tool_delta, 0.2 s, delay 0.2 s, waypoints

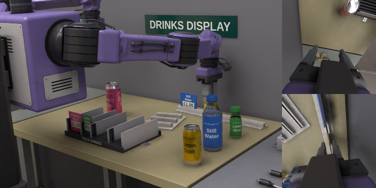R 227 427 1503, 0 100 0, 71 0 71, 24. L -201 251 1705, 0 100 1, -66 1 -75, 73. Base. Camera 494, -1 25 97, 100 6 0

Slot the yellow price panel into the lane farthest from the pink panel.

R500500500500500501476 L500500500
